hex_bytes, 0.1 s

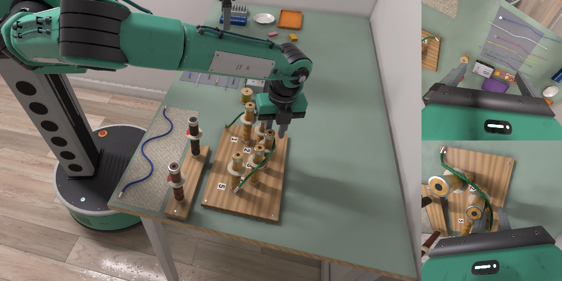R 158 568 510, 0 100 -1, 100 0 7, 26. L 42 449 900, 0 100 0, -1 0 100, 110. Base. Camera 1498, -1 76 65, 100 1 0

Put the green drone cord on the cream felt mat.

8047FF7FF800800800FFF800800800800800800000800800800
